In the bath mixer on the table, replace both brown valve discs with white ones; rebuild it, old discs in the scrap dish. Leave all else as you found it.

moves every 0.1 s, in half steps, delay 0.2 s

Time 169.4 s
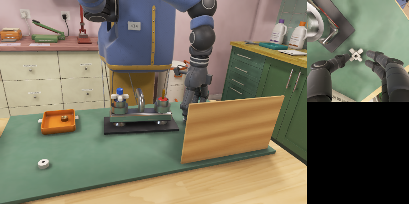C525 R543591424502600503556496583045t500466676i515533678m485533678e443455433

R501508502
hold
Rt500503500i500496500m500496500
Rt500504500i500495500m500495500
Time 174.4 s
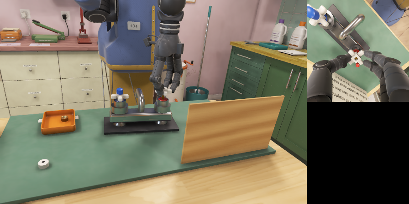C525 R516566418502600503556497583032t500472675i515526678m485526677e415440441

R499522504
R499522504
R499520503
R499520503
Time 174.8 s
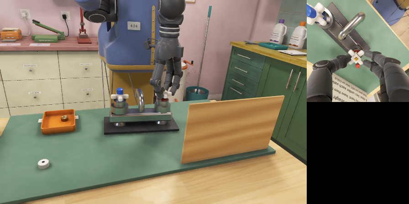C525 R516569418502600502556497583032t500472675i515526678m485526677e415442439

R499518504
R499518504
hold
hold
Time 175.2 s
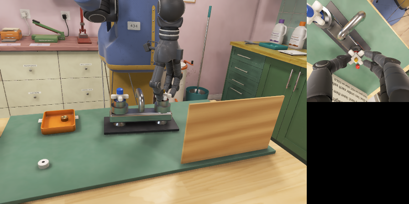C525 R516570418502600502556497583032t500472675i515526677m485526677e415443439

Rt500524491i500481494m500481494
Rt500516495i500487496m500487496
Rt500506499i500495499m500495499
Rt500499500i500500501m500501500
Rt500498500i500502500m500502500
Rt500497500i500503500m500503500
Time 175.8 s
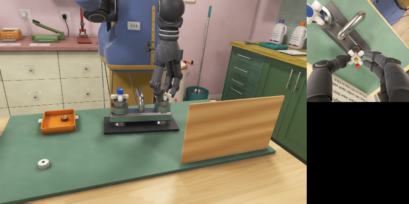C525 R516570418502600503556497583034t500470675i515527677m485527677e415443439

Rt500498500i500502500
R501502504
R501490504t500498501e501494502
R501476504e496486508
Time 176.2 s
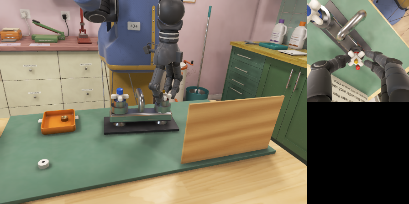C525 R516572418502600503556497583038t500469674i515530677m485530677e415444439

R501450504t500498501e493476515
R501428504t500501501i500497500m500498501e490468521
R506430500t500509501i500496500m500497501e496470518
R513448495m500497501e509480512
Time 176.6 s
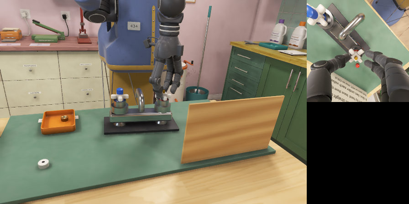C525 R516563418502600503556497583040t500467676i515529678m485530677e414438442

R527482486t500504500i500496500m500495500
R541510479t500502500i500496500m500495500
R554542472t500503499i500499500m500498499
R559562468t500501500i500498500m500498500
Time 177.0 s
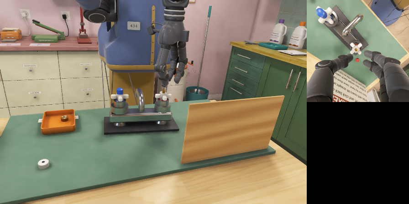C525 R519557416502600503556496583028t500475676i515525678m485525678e416435444

R559576468498500501500t500502500i500499500m500498500e569550468
R554582472t500499501m500499501e568552471
R546582479t500502500i500499500m500499500e558556472
R536576483t500499500
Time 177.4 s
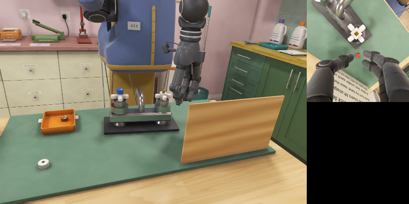C525 R533573408501600503556497583024t500477676i515523678m485523678e434446437

R522556490
R509536497497500499500
R503516501
Rm500501500
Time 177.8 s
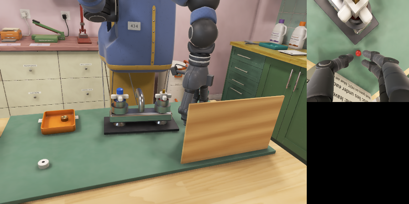C525 R538585405501600503556497583024t500476676i515522677m485522678e440453433

hold
hold
hold
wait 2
R503506501
